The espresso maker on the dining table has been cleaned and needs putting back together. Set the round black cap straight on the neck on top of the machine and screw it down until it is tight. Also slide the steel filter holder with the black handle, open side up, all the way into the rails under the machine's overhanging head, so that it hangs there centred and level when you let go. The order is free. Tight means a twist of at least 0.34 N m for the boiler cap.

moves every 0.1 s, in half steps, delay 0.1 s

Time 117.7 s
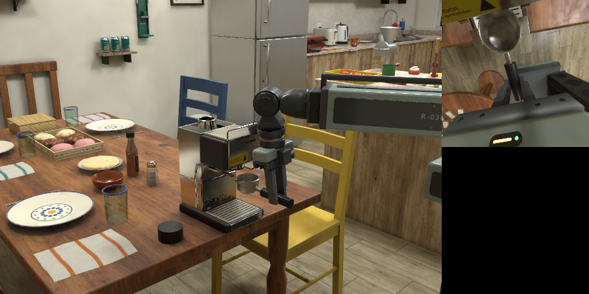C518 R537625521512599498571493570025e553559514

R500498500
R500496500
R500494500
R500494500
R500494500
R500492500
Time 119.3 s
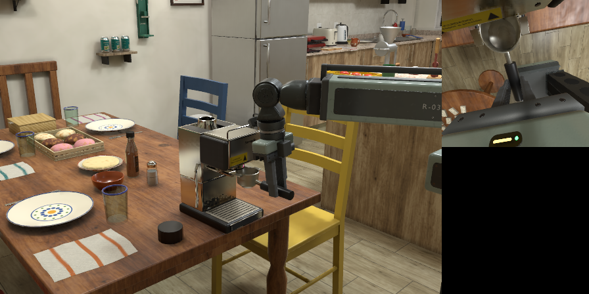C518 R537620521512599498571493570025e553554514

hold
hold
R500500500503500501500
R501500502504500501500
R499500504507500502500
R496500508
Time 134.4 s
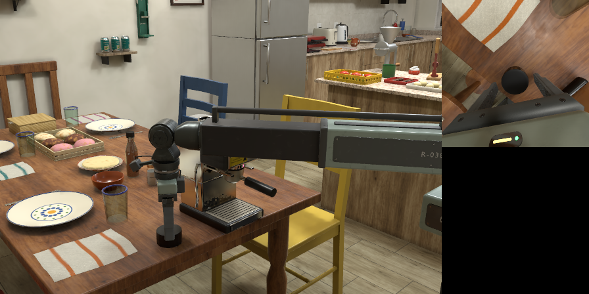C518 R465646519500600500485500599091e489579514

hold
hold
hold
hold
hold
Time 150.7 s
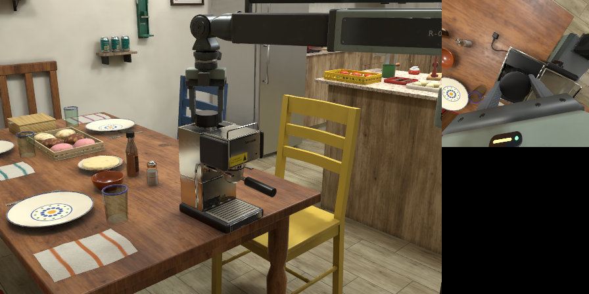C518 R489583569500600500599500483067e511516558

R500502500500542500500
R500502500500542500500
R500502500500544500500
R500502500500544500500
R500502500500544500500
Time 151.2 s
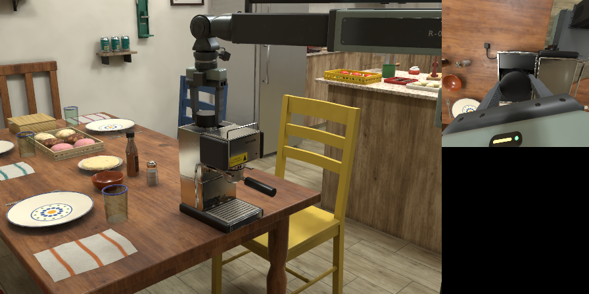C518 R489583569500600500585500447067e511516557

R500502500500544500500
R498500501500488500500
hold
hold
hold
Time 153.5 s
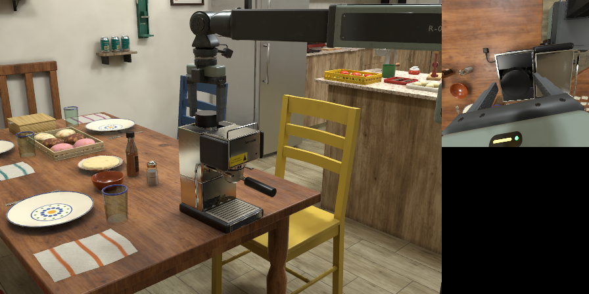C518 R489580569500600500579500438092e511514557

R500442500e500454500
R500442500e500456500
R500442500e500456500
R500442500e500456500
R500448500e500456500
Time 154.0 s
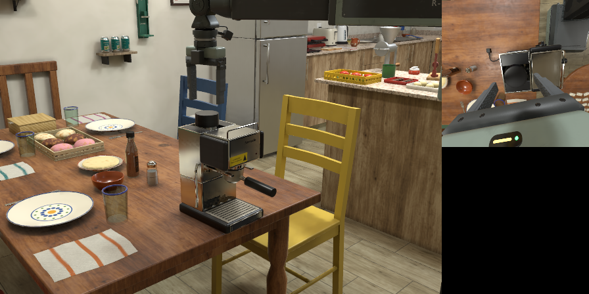C518 R489567569500600500579500438092e511501557

R500460500e500460500
hold
hold
hold
hold
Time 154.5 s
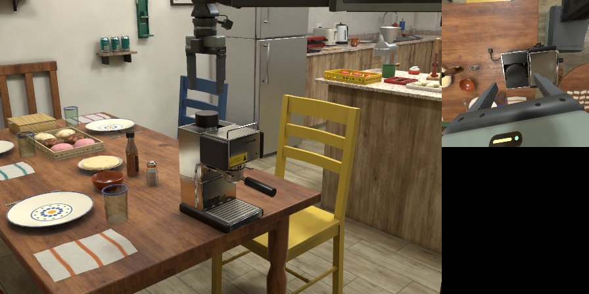C518 R489561569500600500579500438092e511494558

hold
hold
hold
hold
hold
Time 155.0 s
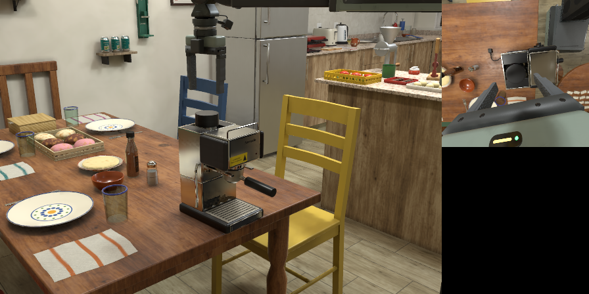C518 R489561569500600500579500438092e511494558

hold
hold
hold
hold
hold
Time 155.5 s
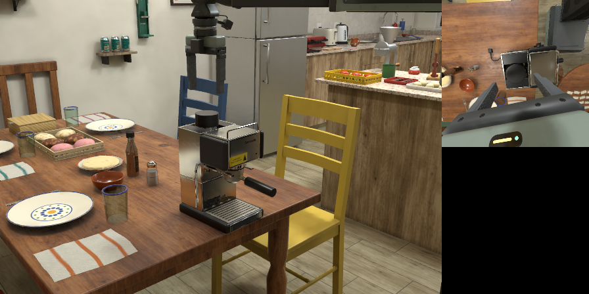C518 R489561569500600500579500438092e511494558

done
